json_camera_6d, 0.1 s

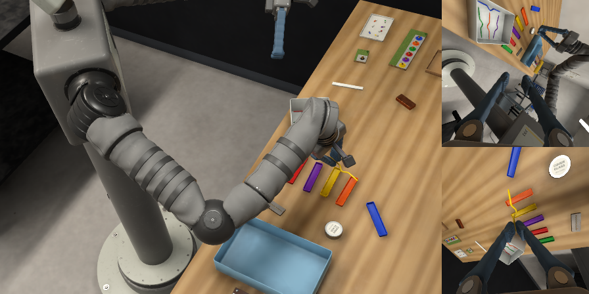R 297 31 1439, 30 39 87, -71 70 -7, 2. L 163 -272 1557, -7 100 -2, -3 -2 -100, 30. Camera 1307, -11 -62 -78
{"right": {"position": [0.297, 0.031, 1.439], "rotation": [0.637, 0.596, -0.489, -0.710, 0.701, -0.071], "gripper": 0.002}, "left": {"position": [0.163, -0.272, 1.557], "rotation": [0.997, 0.074, -0.030, -0.028, -0.019, -0.999], "gripper": 0.030}}

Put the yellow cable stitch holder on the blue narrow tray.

{"right": {"position": [0.334, 0.058, 1.431], "rotation": [0.491, 0.679, -0.546, -0.819, 0.573, -0.023], "gripper": 0.000}, "left": {"position": [0.164, -0.273, 1.557], "rotation": [0.997, 0.076, -0.029, -0.027, -0.020, -0.999], "gripper": 0.030}}
